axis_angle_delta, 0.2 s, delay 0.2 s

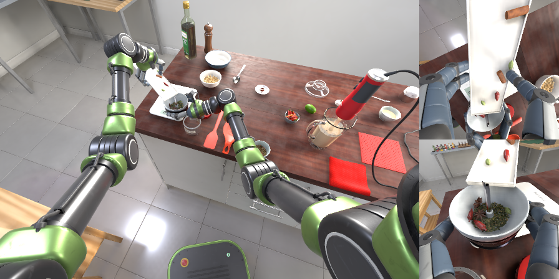R 726 42 60, 59 72 -35, 77 -63 0, 99, tips 0 -57 145, 12 59 146, -12 58 147. L 838 131 144, 32 2 -95, 52 -84 16, 61, tips 0 38 145, 12 -40 146, -12 -40 146. Base. Head -9 56. Camera 107 -10 696, 55 -8 -83, -15 -99 0

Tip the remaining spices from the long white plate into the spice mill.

right position: 0.0 0.0 0.1; gripper: 8.4; thumb: 0.0 2.8 0.0; index: 0.0 -2.2 0.0; middle: 0.0 -2.7 0.1
left position: -0.1 -0.6 1.1; rotation: 0.51 -0.77 -0.38 5.3; gripper: 4.6; thumb: 0.0 -1.9 -0.4; index: 0.0 1.6 -0.2; middle: 0.0 1.5 -0.2
base: 0.0 0.0 0.0
